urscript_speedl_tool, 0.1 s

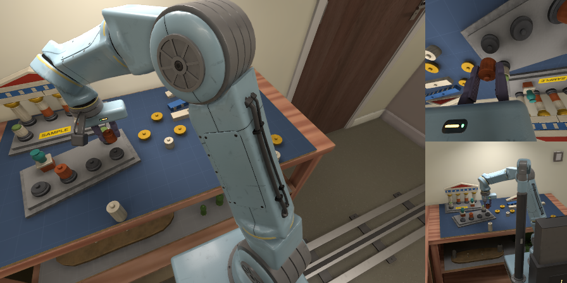R -290 400 372, 0 100 0, -92 0 -38, 27. Base. Camera 505, 0 75 66, 100 0 0

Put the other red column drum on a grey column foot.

speedl(in_tool([0.071, 0.169, 0.028, 0.00, 0.00, 0.00]), a=5)
rq_move(201)
set_base([0.000, 0.000, 0.00])
